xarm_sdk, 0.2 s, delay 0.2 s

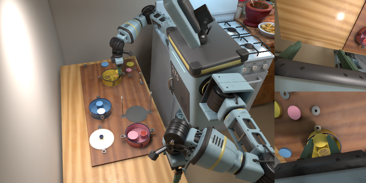R 336 -421 86, 0 1 -100, -6 100 1, 41. L 277 420 266, -1 0 -100, 0 -100 0, 110. Base. Camera 514 839 1097, -17 -70 -69, -97 23 0
right.set_servo_cartesian([336.4, -421.2, 85.8, 179.2, 0.3, -176.3])
right.set_gripper_position(313)
left.set_servo_cartesian([277.2, 420.2, 265.6, -179.9, 0.5, -0.2])
left.set_gripper_position(850)
base.move(0.0, 0.0, 0.0)

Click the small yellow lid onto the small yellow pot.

right.set_servo_cartesian([346.6, -420.5, 84.0, 179.7, 0.2, -176.2])
right.set_gripper_position(237)
left.set_servo_cartesian([277.4, 420.4, 265.8, -179.8, 0.5, -0.2])
base.move(-0.1, 0.0, 0.0)
